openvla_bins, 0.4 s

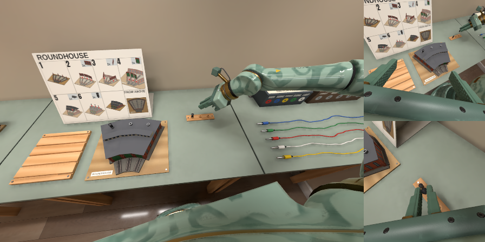R 91 -71 536, -59 26 76, 41 -72 56, 12. L -404 18 177, 39 -13 91, 86 41 -31, 110. Base. Camera 475, 0 -61 -79

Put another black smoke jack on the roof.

62 137 104 128 120 116 0 128 128 128 128 128 128 255 128 128 128
